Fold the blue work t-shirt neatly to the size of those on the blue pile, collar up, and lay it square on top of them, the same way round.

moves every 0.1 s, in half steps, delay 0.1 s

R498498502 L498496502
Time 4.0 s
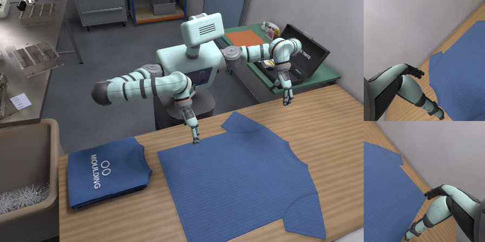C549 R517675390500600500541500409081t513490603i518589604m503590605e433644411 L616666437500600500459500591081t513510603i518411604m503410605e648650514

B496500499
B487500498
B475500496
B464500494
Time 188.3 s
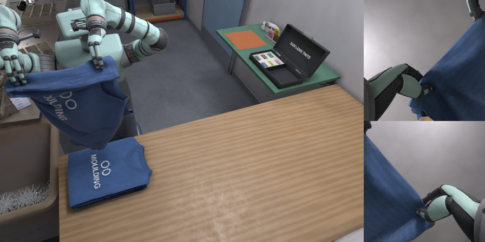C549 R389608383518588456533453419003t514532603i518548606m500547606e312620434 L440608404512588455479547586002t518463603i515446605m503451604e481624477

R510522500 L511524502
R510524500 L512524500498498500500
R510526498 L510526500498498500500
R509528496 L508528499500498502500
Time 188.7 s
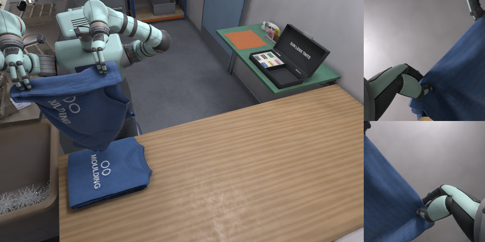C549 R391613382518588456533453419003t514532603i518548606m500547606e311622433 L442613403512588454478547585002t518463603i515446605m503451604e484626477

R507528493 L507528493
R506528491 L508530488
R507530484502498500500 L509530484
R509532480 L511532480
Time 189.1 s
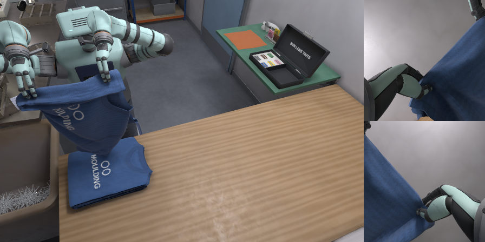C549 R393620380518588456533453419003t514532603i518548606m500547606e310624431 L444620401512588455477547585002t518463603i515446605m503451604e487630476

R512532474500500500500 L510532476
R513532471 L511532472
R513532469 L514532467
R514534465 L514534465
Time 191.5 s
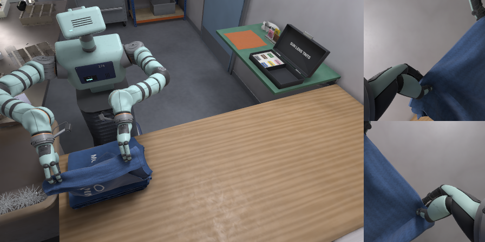C549 R410669335518589457534454418003t514532603i518548606m500547606e331649413 L461669355512589455477547585002t518463603i515446605m503451604e483661460

R508516486 L508516486
R506514489 L506516489
R503508493
Re510500500
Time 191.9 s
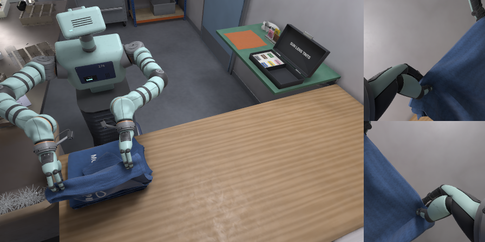C549 R411673331518588457534453418003t514532603i518548606m500547606e334652412 L462674351512588455477547585002t518463603i515446605m503451604e480663458

hold
hold
hold
L500498502
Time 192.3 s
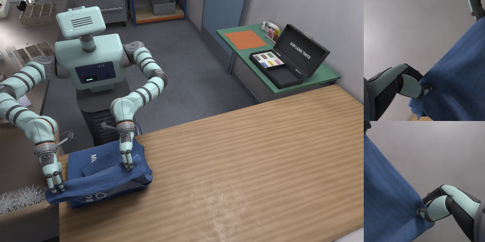C549 R411674330518588457534453418003t514532603i518548606m500547606e334652412 L462674351512588455477547585002t518463603i515446605m503451604e480663458

hold
R499496504
hold
hold
hold
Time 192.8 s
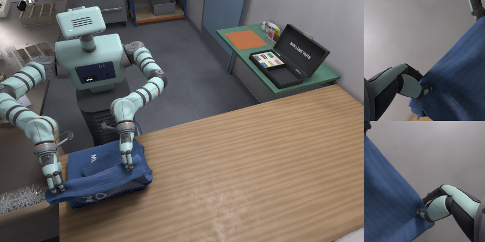C549 R411674330518588457534453418003t514532603i518548606m500547606e334652412 L462674351512588455477547585002t518463603i515446605m503451604e480663458

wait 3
R496500513498500500500 L496500513498498498500
R493504519498500498500 L493504519
R492508524498500498500 L492508524496500499500
R490510524496500499500 L490510526
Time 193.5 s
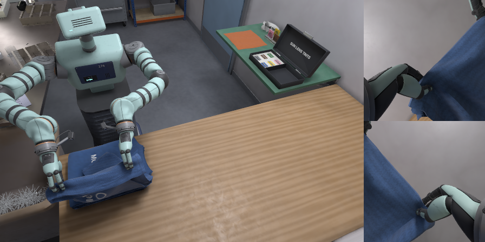C549 R411675332518588456534452419003t514532603i518548606m500547606e332652412 L462675353513588454476548585002t518463603i515446605m503451604e482664459

R490512526496500499500 L492512526496500499500e518508509
R489512528496500499500 L490512526
R489512530496500499500 L489514528496500499500
R489514530 L487516531496498499500
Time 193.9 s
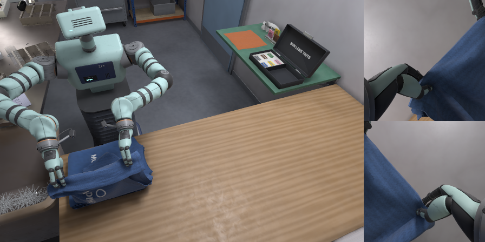C549 R408678337519586453533449420003t514532603i518549606m500547606e326653412 L460678358514586451477550583002t518463603i515446605m503451604e487666462

R487518531498500498500 L488516533496498499500
R488520533495500497500 L488518533496500499500
R486520535493500497500e478512502 L488520533496500499500
R486520535e478508504 L488522535496500499500
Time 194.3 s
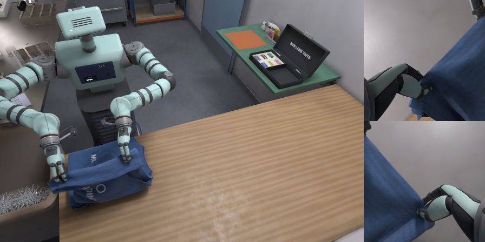C549 R406682343521585451532447422003t514532603i518549606m500547606e320655413 L457682364515584448477554581002t518463603i515446605m503451604e491670464

R486522535496500499500e480510504 L486524535494500499500
R486524535494502499500 L486524537494500499500
R486528537495500497500m504485492 L486528537496500499500
R486528535495500497500 L488528535494500499500
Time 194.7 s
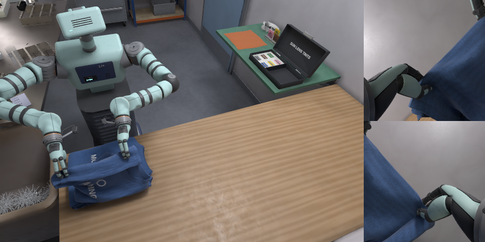C549 R403688351521582447531443424003t514532603i518549606m500547606e315657414 L454688371515582445478557579002t518463603i515446605m503451604e495676467

R486528535496500499500t504534480 L486528535494500499500
R486530537494500499500 L486530537495500497500e508522509
R486530537493500497500 L486530537495498497500e506522509
R488530535495500497500 L488528535494498499500
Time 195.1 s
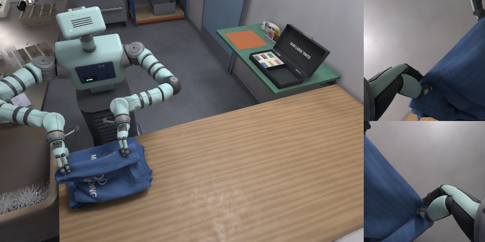C549 R400695358523579444530439427003t515532603i518549606m504548606e310662415 L451695379516579441479561577002t518463603i515446605m503451604e497681470

R488530535496500499500 L488530533494500499500m501511495
R488532535494500499500 L488532533494500499500
R488530533493500497500 L488530533494500499500
R488530533495500497500 L488530533495500497500
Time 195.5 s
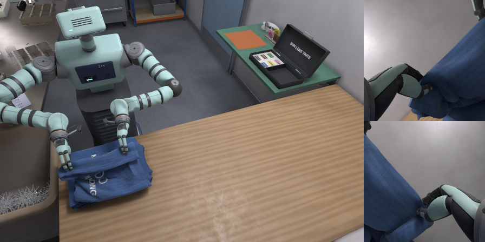C549 R397702365524577440529436429003t515533603i518549606m504548606e306667416 L448702386517576438479564574002t518463603i515446605m504451605e498688472

R489528530496500499500e494520501 L489530530495500497500e499524508
R489528528496500499500e498520500 L489530530494500499500e499524508
R489530528496500499500e496524501 L491528528494500499500e497526509
R490528526494500499500e496526503 L490528526496500499500e497526509
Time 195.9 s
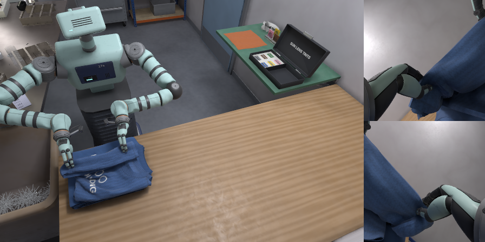C549 R395709371526574438528433432003t515533603i518549606m504548606e304672417 L446709392518574435480568571002t518463603i515446605m505451605e498694475

R492526524494500499500e498526502 L490526524496498499500
R492524524495500497500e498526502 L492524522494498499500
R492522522495500497500e498524502 L493522519494500499500
R493522518496500499500 L493522518496500499500
